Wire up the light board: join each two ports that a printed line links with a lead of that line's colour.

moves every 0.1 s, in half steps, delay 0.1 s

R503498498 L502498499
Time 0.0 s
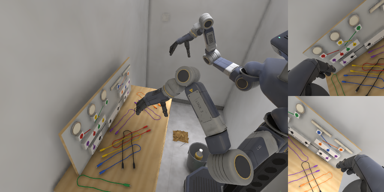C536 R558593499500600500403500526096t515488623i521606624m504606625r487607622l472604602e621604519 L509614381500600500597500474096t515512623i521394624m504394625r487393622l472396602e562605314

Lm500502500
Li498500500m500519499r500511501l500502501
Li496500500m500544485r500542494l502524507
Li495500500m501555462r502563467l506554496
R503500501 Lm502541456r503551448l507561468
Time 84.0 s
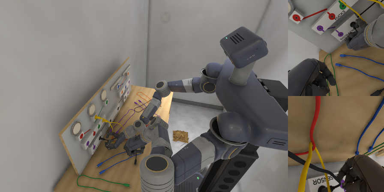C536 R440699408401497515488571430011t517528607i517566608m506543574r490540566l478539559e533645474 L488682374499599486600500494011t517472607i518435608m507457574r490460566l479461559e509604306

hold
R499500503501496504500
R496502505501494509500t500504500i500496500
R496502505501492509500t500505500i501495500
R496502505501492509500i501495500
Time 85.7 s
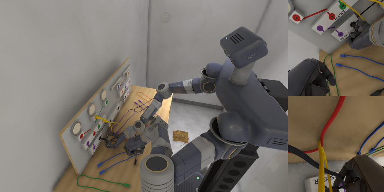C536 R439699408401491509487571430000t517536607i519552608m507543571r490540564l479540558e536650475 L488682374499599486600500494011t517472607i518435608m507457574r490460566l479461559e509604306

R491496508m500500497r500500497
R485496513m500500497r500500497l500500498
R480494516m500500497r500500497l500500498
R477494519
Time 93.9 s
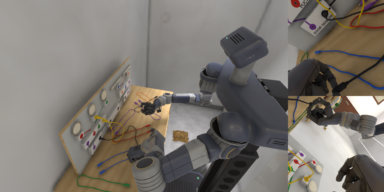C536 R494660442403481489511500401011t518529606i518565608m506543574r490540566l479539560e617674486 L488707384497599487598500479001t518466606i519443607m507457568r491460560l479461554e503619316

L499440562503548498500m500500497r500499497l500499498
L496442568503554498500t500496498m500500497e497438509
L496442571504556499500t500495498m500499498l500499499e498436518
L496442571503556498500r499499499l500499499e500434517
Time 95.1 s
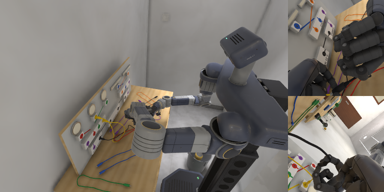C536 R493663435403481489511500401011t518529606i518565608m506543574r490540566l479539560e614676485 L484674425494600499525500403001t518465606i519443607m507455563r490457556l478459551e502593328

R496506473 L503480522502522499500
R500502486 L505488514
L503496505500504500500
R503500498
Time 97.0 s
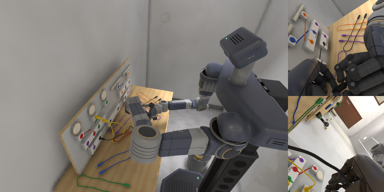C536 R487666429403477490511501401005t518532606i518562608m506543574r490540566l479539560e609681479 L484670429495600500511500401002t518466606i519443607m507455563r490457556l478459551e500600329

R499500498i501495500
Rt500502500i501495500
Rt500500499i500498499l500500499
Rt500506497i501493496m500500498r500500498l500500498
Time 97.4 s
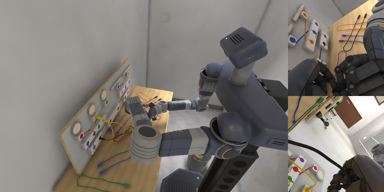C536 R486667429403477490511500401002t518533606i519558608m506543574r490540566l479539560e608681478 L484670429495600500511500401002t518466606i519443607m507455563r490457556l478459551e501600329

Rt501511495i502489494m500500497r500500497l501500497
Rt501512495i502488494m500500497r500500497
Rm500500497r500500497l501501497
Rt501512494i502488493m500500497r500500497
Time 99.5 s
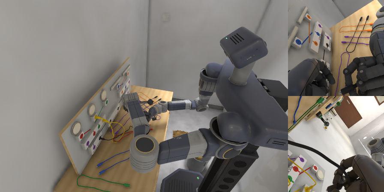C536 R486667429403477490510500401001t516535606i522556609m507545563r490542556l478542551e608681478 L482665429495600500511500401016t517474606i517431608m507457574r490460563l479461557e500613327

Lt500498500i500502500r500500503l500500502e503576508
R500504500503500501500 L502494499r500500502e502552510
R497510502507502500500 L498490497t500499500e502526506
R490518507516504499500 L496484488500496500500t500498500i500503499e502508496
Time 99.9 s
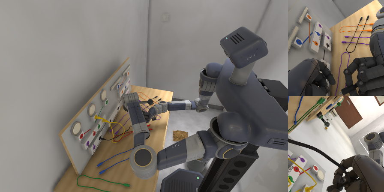C536 R486668429403477490510502401001t516535606i522556609m507545563r490542556l478542551e608681477 L482664429495600500511500401013t517473606i517433608m507457574r490460566l478461559e500624328

R485526510525508497500 L496482476500492500500t500500501i500501500e503494483
R479536512534510493500 L497482463500488500500t500498499i500503499
R474544515540512491500 L499482452500484500500t500500501i500500501
R474544515540514491500 L498486455500484500500t500497499i500503499r500500499
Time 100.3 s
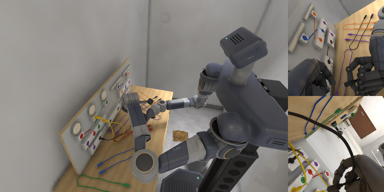C536 R481676432402483492504526404001t516535606i522556609m507545563r490542556l478542551e603677487 L481660422495600499520500402010t517471606i518435607m507457574r490460566l478461559e502624321

R476540514536514492500 L500492461500486500500t500500501i500499501r500500501
R479536512534512493500 L502496467500488500500r500500501
R479534512531512493500e371360602 L502498474500490500500
R478532513531514493500e358356565 L501500480498494501500t500501500
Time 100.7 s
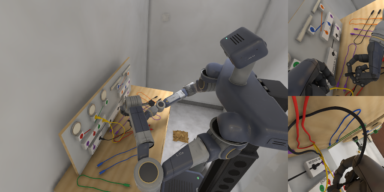C536 R475685435401490497497550414001t516535606i522556609m507545563r490542556l478542551e583656508 L480659415495600499529501404011t517471607i518434608m507457574r490460567l478461559e504623315

R475534517534514493500 L503502483500496500500
R471540518538516491500 L504500488500496500500
R464542518539518490500 Lr500500499
R459538519535518490500
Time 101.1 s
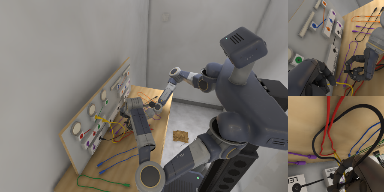C536 R468694439400496507492572431001t516535607i522556609m507545563r490542556l478542551e556633507 L480659412495600499532500405011t517471606i518434608m507457574r490460566l478461559e505623313

R457530518528514491500
R460520516520510494500
R465510512512506496500
R474506508
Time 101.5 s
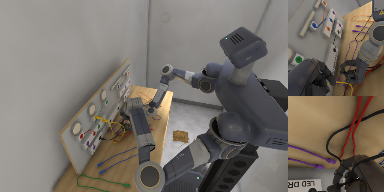C536 R459699443401498514490583445001t516535607i522556609m507545563r490542556l478542551e543627499 L480659412495600499532500405011t517471606i518434608m507457574r490460566l479461559e505623313

R482502505
R492500503
R498498501
hold
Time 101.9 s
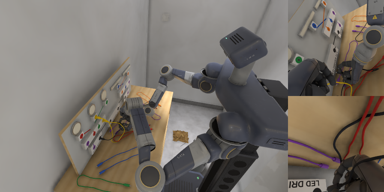C536 R456699444401499515491583445001t516535607i522556609m507545563r490542556l478542551e542627498 L480659412495600499532500405011t517471606i518434608m507457574r490460566l479461559e505623313

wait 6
R497496499
R491496501499498498500
R481496504
R474498508
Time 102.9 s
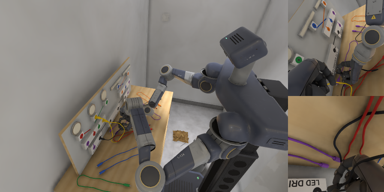C536 R454699444401499514492583444000t516535607i522556609m507545563r490542556l478542551e542626497 L480659412495600499532500405011t517471606i518434608m507457574r490460566l479461559e505623313

R474498508
R476498507
R479498505
R485498503
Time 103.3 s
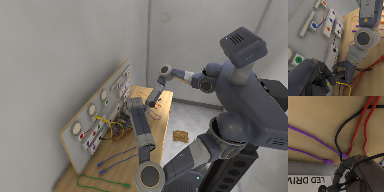C536 R448699446401500514492583444000t516535607i522556609m507545563r490542556l478542551e540626496 L480659412495600499532500405011t517471606i518434608m507457574r490460566l479461559e505623313

R490498502
R489498505
R489498505
R486496507
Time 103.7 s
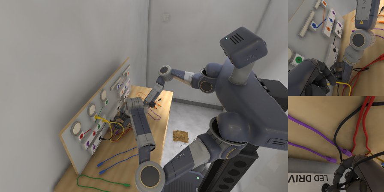C536 R446699446401500513492582444000t516535606i522557609m507545563r490542556l478542551e540626495 L481659412495600499532500405011t517471606i518434608m507457574r490460566l479461559e505623313

R483496507
R481496508
R486494507
hold
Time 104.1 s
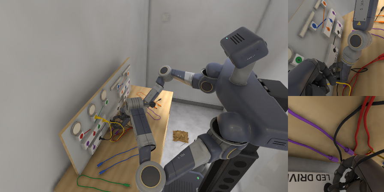C536 R444699447401500513492582444000t516535606i522557609m507545563r490542556l478542551e539627494 L481659412495600499532500405011t517471606i518434608m507457574r490460566l479461559e505623313

hold
R499496503
R504498499i499487492r500501500
R506498498t502508496i498491494m500500503r500500502l500499501
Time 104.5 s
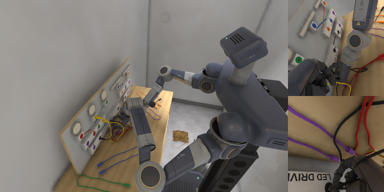C536 R444699447401500514492582444000t516535606i522557609m507545563r490542556l478542551e539627495 L480659412495600499532500405011t517471606i518434608m507457574r490460566l479461559e505623313

Rt502499500i498500497m500499506r500499506l501498505
R506496498t502494501i498508499m500499510r500498508l501499506
R508496497t501493501i499509499m500499509r500498507l501498507
R509500496t500494501i498509500m500500506r500499505
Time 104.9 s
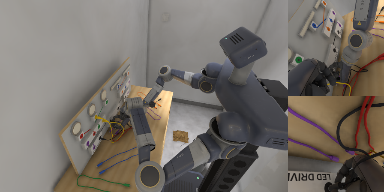C536 R445698447401499514492583444008t518530607i518563608m507543572r490541564l479540557e539626495 L480659412495600499532500405011t517471606i518434608m507457574r490460566l479461559e505623313

R514500495t500498499i499503500r500500502
R521500495r500500501
R525498495
R524498493i500499500
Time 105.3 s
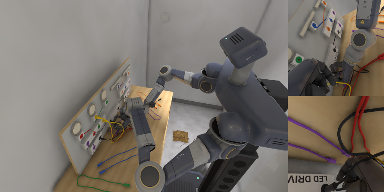C536 R448699446401500514492583444012t518528606i517566608m507543574r490540566l479539559e540626496 L480659412495600499532500405011t517471606i518434608m507457574r490460566l479461559e505623313

R518498495
hold
R504500499
hold
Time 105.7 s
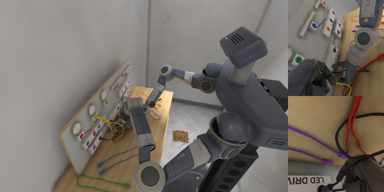C536 R450699445401499514492583444011t518528606i517566608m507543574r490540566l479539559e541626497 L480659412495600499532500405011t517471606i518434608m507457574r490460566l479461559e505623313

hold
R500500500499496503500
R497504502502492506500t500504500i501496500
R496506505503492508500t500505500i501495500
R496506505501492509500
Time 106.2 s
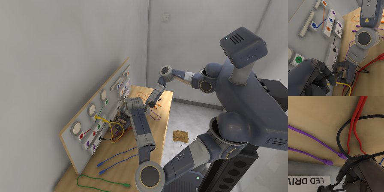C536 R450699445401497511492583444010t518529606i518565608m507543574r490540566l479539559e543629498 L480659412495600499532500405011t517471606i518434608m507457574r490460566l479461559e505623313

Ri500495500e509518503
Ri500495500
Rt499502500i500495500
Rt500503500i501495500
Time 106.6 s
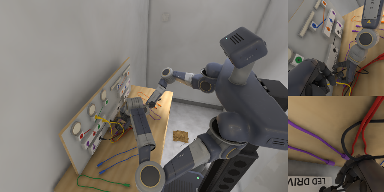C536 R449700446400494507491583444002t518533606i518558608m507543574r490540566l479539559e545633499 L480659412495600499532500405011t517471606i518434608m507457574r490460566l479461559e505623313

Rt500503500i501495500
Rt500503500i501495500
Rt500500499i500499499
Rt501505497i501494496m500500498r500500498l500501499
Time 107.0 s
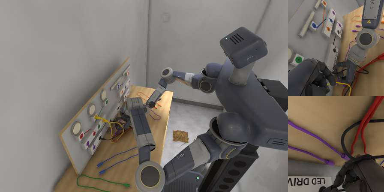C536 R449700446400494507491583444000t518535607i519554608m507543574r490540566l479539559e545633499 L480659412495600499532500405011t517471606i518434608m507457574r490460566l479461559e505623313

Rt501510495i502490494m500500497r500500497l501500497
R501496497t501511494i502489494m500500497
R498492497m500500497r500500497l501501497
R494490499t501512494m500500497r500500497l501501497
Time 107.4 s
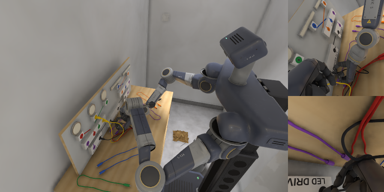C536 R449700445400494507491583444000t518535606i519553608m507544571r490540563l479539557e544632498 L480659412495600499532500405011t517471606i518434608m507457574r490460566l479461559e505623313

R491492504m500500497
R485494510m500500497r500500497l500500498
R480494514
R475492517m500500497r500501497l500500498
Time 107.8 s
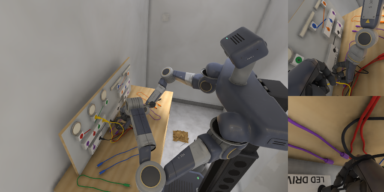C536 R449699445400494507492582444000t517536606i519553608m507544568r490540560l479540554e544632498 L481659412495600499532500405011t517471606i518434608m507457574r490460566l479461559e505623313

R471490518
R473490517m500500497r500501498l500501498
hold
hold
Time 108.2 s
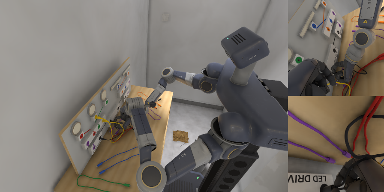C536 R447699446400495506492582444000t517536606i519553607m507544564r490541557l478541551e544632498 L481659412495600499532500405011t517471606i518434608m507457574r490460566l479461559e505623313

R488494511m500501499r500501499l500501500
R497496507
R502498503
R507500500r499502499
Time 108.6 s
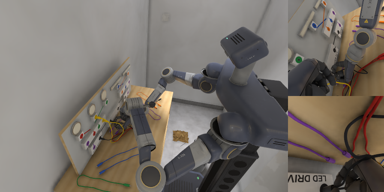C536 R448699446400494507491583444000t517536606i519553608m507545563r490542556l478542551e544632498 L480659412496600499532500405011t517471606i518434608m507457574r490460566l479461559e505623313

hold
hold
R504498499
hold
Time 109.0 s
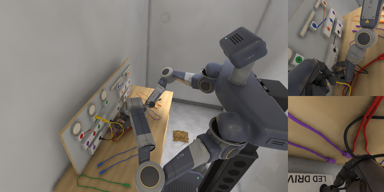C536 R448699446400494507491583444000t517536607i519553608m507545563r489543556l478542551e544632499 L480659412495600499532500405011t517471606i518434608m507457574r490460566l479461559e505623313

hold
R506498498t501505498i501497496m500500502r500499502l500500501 L502498499499502506500
Rt498492500i498512499m499499507r501497506l501497503 L502498496496506512500
R509498499t498483501i497523500m499500507r500498508l501498507 L502498492494510519500
R510498498t498483500i497524501m500500504r500499507l501498506 L499500488492514527500e504486488
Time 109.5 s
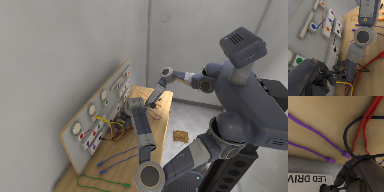C536 R448699446400494507491583444003t516533607i518558607m506544567r490541559l478540553e544632499 L480659412489599497529500404011t517471606i518434608m507457574r490460566l479461559e505623313

R514498495t499487500i498514500m500500505 L499502484492518537500e507486483
R521500492r500500502l500500502 L496502481490520546500e510488476
R536498485t501497500 L495502479491522550500
R550496477r500499501l500500501 L494502477493524553500
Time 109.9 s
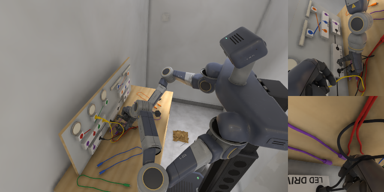C536 R453699444400494507491583444029t515517607i516577608m506544574r490541565l478539559e545631500 L477659407455589494513500401011t517471606i518434608m507457574r490460566l479461559e507620307

R566494469m500500501 L495504475496524554500
R574494463500504500500t501505499i501496500 L495506475499524552500
R573494464497512499500t501512499i501488500 L493506476502524552500
R567492470495520496500t500503499i500497499m500500499 L492506474503524554500
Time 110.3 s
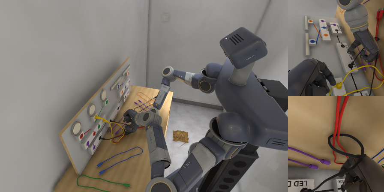C536 R467698437401494512488582444022t516521606i517573608m506544574r490540566l478539559e546632500 L474660402424565504495501400011t517471606i518434608m507457574r490460566l479461559e515627297

R560492481491530494500t500499500i500498500m500499500 L492506474505524553500
R549490490488540494500t501504500i501496500m500499500e488530476 L490506475508524553500
R537488504485550493500t500500499i501494499m500500499r500500499 L490506475510524554500
R527490511484556494500t500501500i500498500m500501500r500501500 L490506475514524551500
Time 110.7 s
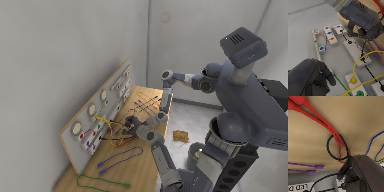C536 R478696436408501540476578442015t517525606i518567607m506543574r490540566l478539559e545639496 L471660398407529522477500403011t517471606i518434608m507457574r490460566l479461559e533642287

R522492514482560495500t500503500i500498500 L488508476515524550500
R521490517481560496500t501503501m500500501r500500501 L485508479516522547500
R523490518481560496500t501504500 L487506482515520539500
R521488520479560498500t500503499i500496499m500500499r500500499e494538460 L493504486512518531500
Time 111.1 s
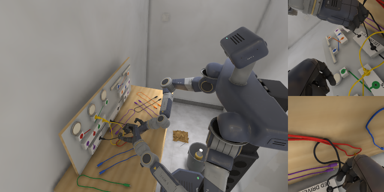C536 R483694441435513575454571447013t517527606i517566608m506543574r490540566l478539559e545651488 L468660393408494539461500408011t517471606i518434608m507457574r490460566l479461559e551658287

R521488520478558500500t500502500i500500501m500501500r500500499e494530463 L496500491510512522500
R519488521480556502500t500502499i501497499m500500499 L498498494507506514500
R519488521480556502500t500500501i500501500m500500501r500500501 L502498499503504508500
R519488521479558505500
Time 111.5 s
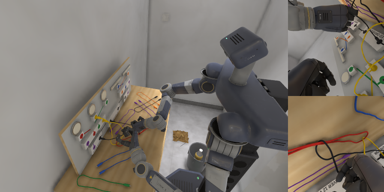C536 R489693446471527592433563461009t517530606i518564607m506544574r490540566l478539559e544657481 L467660392412481544455500411011t517471606i518434608m507457574r490460566l479461559e554662289

R520488522480556506500 L501498502500500500500
R522488524479554508500t500499500 L501498502
R520488525480554509500
R520490525481554511500e481472508
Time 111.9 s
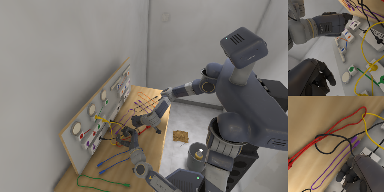C536 R494691450505540592419556480010t517529607i518565607m506544574r490540566l478539559e545660477 L467660392412481544455500411011t517471606i518434608m507457574r490460566l479461559e553662290

R521488527482554513500e455414536
R521486530480554514500e456398545
R522488528481554515500e476420539
R525488529483554517500e494444533
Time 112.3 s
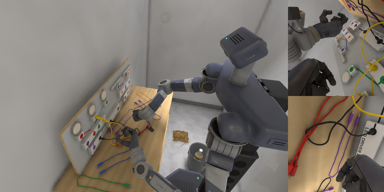C536 R499689455535554577412547507011t517528607i518565607m506544574r490540566l478539559e539647483 L467660392412481544455500411011t517471606i518434608m507457574r490460566l479461559e553662290

R525488529483554517500e505454535
R525488529484552519500e512462538
R525488529486552522500e516468537 L503500501
R527490528489552522500e522474538
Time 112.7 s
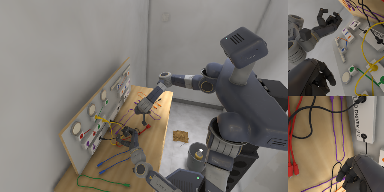C536 R505687461553570548416536541011t517528607i518565607m506544574r490540566l478539559e540635493 L467660392412481544455500411011t517471606i518434608m507457574r490460566l479461559e553662290

R527490528489550522500e525478536
R527490528492550523500e530484535
R524492520493550525500e525484529
R521496512495548525500e519488521
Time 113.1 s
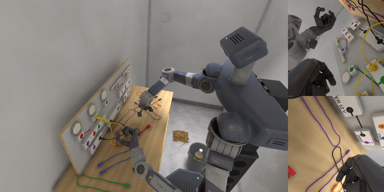C536 R511686465553582522431526568011t517528607i518565607m506544574r490540566l478539559e546631500 L467660392412481544455500411011t517471606i518434608m507457574r490460566l479461559e553662290

R514500503497546524500e511492512
R507504493500548524500e499492503
R502510482501548526500e490498492
R497512475503546525500e483498485
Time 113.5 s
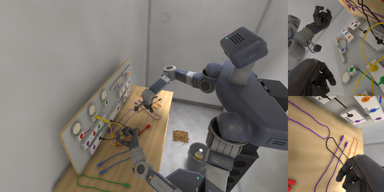C536 R512688464541591504455516588011t517528607i518565607m506544574r490540566l478539559e547630502 L467660392412481544455500411011t517471606i518434608m507457574r490460566l479461559e553662290

R496514473505546525500e478500479
R498514472507544524500e474494477
R498520472509542523500e469488473
R496524473509538520500e468484471
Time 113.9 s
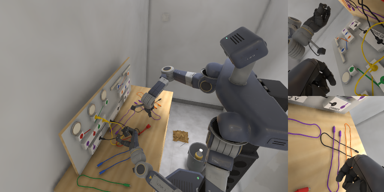C536 R511691458526596498481507598011t517528607i518565607m506544574r490540566l478539559e543629498 L467660392412481544455500411011t517471606i518434608m507457574r490460566l479461559e553662290

R498530480507530517500e472490471
R499538484506524513500e478494476
R500540490505514507500e481498477
R501538494502508503500e485494481
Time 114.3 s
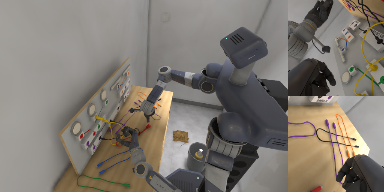C536 R509699454515599500502500600011t517528607i518565607m506544574r490540566l478539559e536627491 L467660392412481544455500411011t517471606i518434608m507457574r490460566l479461559e553662290

R502530499e489490488
R503518501e493490493
R503508501e497492499
hold
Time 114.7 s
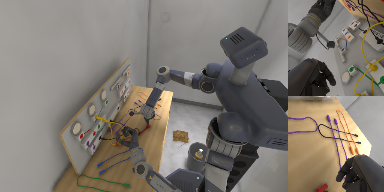C536 R509704453514599500504500600011t517528607i518565607m506544574r490540566l478539559e535625489 L467660392412481544455500411011t517471606i518434608m507457574r490460566l479461559e553662290

hold
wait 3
L504498502
hold
hold
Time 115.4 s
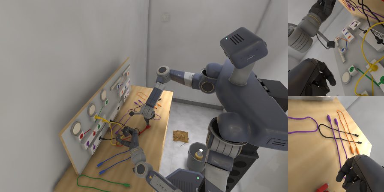C536 R509704453514599500504500600011t517528607i518565607m506544574r490540566l478539559e534625489 L467660392412481544455500411011t517471606i518434608m507457574r490460566l479461559e553662289

hold
R503500501500496500500 L504492509
R504498502500490500500 L508482521500502500500
R504498502500482500500 L513468537
R506498501498474501500 L518454551500504500500
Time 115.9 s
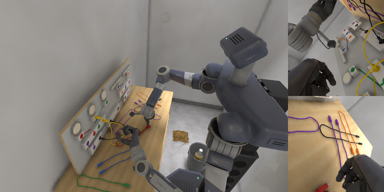C536 R509704453514599500500500600011t517528607i518565607m506544574r490540566l478539559e534625489 L468658394412481544455500411011t517471606i518434608m507457574r490460566l479461559e552662290

R510498500498464501500 L522440567500506500500
R511498502500458500500e505478511 L524430581500506500500
R511496502500452500500e506472513 L527426588500506500500
R511496502500450500500e509470516 L530424589500506500500
